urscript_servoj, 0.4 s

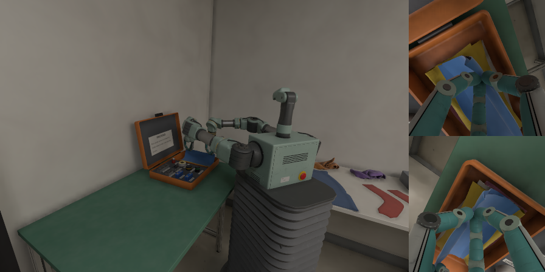R joints 99 -11 -101 52 -116 101 78, 584 106 99, 14 -5 -99, -68 72 -13, 0, tips 0 -14 145, 6 1 147, -4 1 147. L joints 100 22 -111 49 -100 82 -45, 714 232 96, 24 -4 -97, 67 -71 20, 2, tips 0 16 144, 4 1 147, -6 1 147. Torso joints 329. Base. Camera -607 678 622, 88 -38 -28, -39 -92 4
servoj([1.7213, -0.1954, -1.7555, 0.9131, -2.0184, 1.7690, 1.3635]) # right
rq_move(254) # right
set_thumb([0.000, -0.014, 0.145]) # right
set_index([0.006, 0.001, 0.147]) # right
set_middle([-0.004, 0.001, 0.147]) # right
servoj([1.7399, 0.3853, -1.9292, 0.8521, -1.7369, 1.4396, -0.7801]) # left
rq_move(252) # left
set_thumb([0.000, 0.016, 0.144]) # left
set_index([0.004, 0.001, 0.147]) # left
set_middle([-0.006, 0.001, 0.147]) # left
set_torso([0.329])
set_base([0.000, 0.000, 0.0000])

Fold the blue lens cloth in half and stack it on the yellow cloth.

servoj([1.6978, -0.1887, -1.7782, 0.9225, -2.0433, 1.7428, 1.3799]) # right
rq_move(237) # right
set_thumb([0.000, -0.003, 0.140]) # right
set_index([-0.015, -0.009, 0.132]) # right
set_middle([0.016, -0.009, 0.132]) # right
servoj([1.7048, 0.3837, -1.9094, 0.8584, -1.7426, 1.3777, -0.7374]) # left
rq_move(229) # left
set_thumb([0.000, 0.007, 0.139]) # left
set_index([-0.017, 0.010, 0.131]) # left
set_middle([0.016, 0.010, 0.132]) # left
set_base([0.000, 0.000, -0.0003])
